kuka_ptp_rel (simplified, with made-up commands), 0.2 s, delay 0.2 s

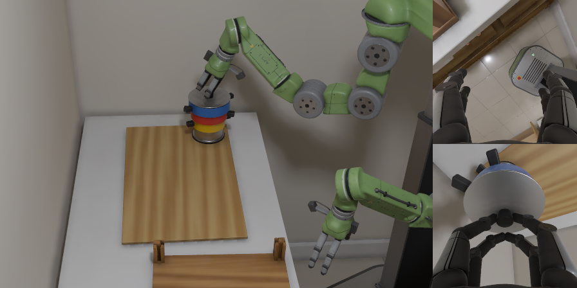R joints 53 4 59 69 128 138 37, 402 -623 186, 25 -32 -91, 79 61 0, 21, tips 18 -18 146, 18 19 146, -18 5 141, -18 -5 141. L joints -21 -18 41 97 120 158 164, 388 42 21, 0 -14 -99, -89 -45 6, 126, tips 18 74 147, 18 -74 147, -18 -74 147, -18 74 147. Torso joints 645. Base. Camera 1324 982 1256, -42 -70 -57, -86 50 2

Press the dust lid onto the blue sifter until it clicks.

R: PTP_REL {A1 0.01, A2 0.04, A3 -0.35, A4 0.08, A5 0.26, A6 -0.36, A7 0.25}
R: GRIP(6.5)
L: PTP_REL {A1 -0.06, A2 0.09, A3 0.03, A4 -0.13, A5 -0.06, A6 0.04, A7 0.01}
